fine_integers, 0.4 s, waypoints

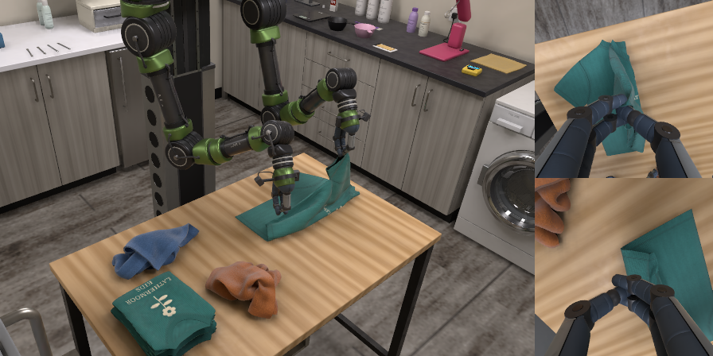R 530 -82 939, 0 0 -100, -92 39 0, 0, tips 0 3 139, 12 -6 142, -12 -7 142. L 509 210 1023, 0 -1 -100, 95 -31 0, 0, tips 0 -1 143, 12 -5 147, -12 3 144. Base. Camera 1355 -949 1851, -60 58 -56, 67 74 5
53048,-8196,93901,-17333,26183,36,0,0,298,13913,1152,-594,14226,-1151,-726,14235,50872,20983,102341,25397,18414,-47,0,0,-142,14309,1151,-469,14687,-1152,280,14373,0,0,0

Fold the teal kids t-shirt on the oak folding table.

55807,-8387,94207,-17248,26203,-56,0,0,-578,14229,1152,626,14806,-1151,486,14794,56163,21017,102795,25369,18406,129,0,0,-2724,12422,1151,2146,13129,-1151,2038,13287,11,14,1
